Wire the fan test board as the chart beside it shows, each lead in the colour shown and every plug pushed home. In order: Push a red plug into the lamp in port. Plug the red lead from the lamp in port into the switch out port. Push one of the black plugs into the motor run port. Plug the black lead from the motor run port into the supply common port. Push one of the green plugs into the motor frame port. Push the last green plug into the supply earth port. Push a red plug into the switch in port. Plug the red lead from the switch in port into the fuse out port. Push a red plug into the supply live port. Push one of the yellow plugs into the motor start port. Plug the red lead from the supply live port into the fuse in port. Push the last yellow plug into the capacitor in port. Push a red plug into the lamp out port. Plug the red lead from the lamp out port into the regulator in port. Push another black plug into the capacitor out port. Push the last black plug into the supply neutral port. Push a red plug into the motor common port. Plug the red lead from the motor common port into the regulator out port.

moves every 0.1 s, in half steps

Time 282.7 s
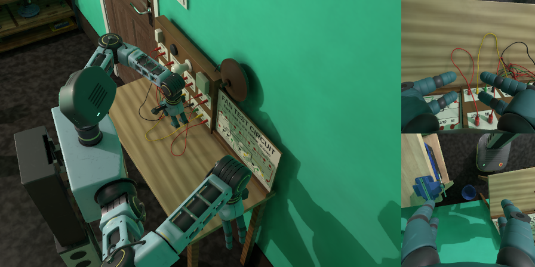C551 R524737368500600500460500592112t519434631i519566631m481566631r481434631e469698316 L480795507498599512447489584034t519525610i519475610m481475609r481524609e422739547

L433490425475498495500
L449492444479498496500
L467494465
L482498481
hold
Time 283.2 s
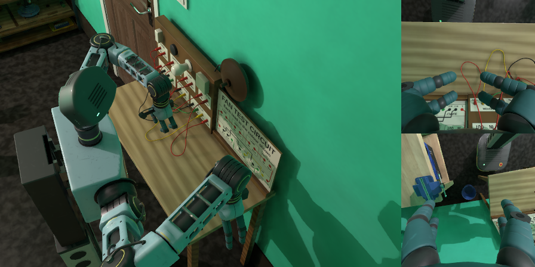C551 R524737368500600500460500592112t519434631i519566631m481566631r481434631e470698317 L471794498500600501446499584034t519525610i519475610m481475609r481524609e414739548

hold
hold
hold
hold
hold
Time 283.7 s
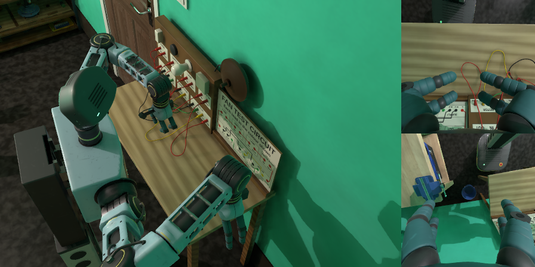C551 R524737368500600500460500592112t519434631i519566631m481566631r481434631e470698317 L471794497500600501446499584034t519525610i519475610m481475609r481524609e414739548

hold
hold
